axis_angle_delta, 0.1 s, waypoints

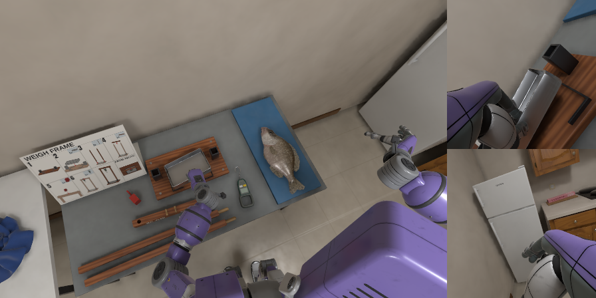R 424 -445 1232, 79 -7 -62, -6 -100 3, 96, tips 15 -12 123, 21 106 124, 4 106 125, -13 107 122. L 511 214 820, 16 32 -94, -99 -1 -17, 0, tips 20 -55 116, 20 -64 127, 3 -61 128, -10 -40 66. Base. Camera 164 180 1946, 39 -11 -92, -21 -98 3

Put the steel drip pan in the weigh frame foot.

right position: -0.1 0.0 0.1; rotation: -0.17 0.87 -0.47 0.2
left position: 0.0 0.1 -1.3; rotation: 0.33 -0.71 -0.62 4.8; thumb: 0.3 -2.4 -1.9; index: 0.1 2.0 -0.6; middle: 0.1 1.1 -0.5; ring: 0.0 0.0 0.0
base: 0.0 0.0 0.0
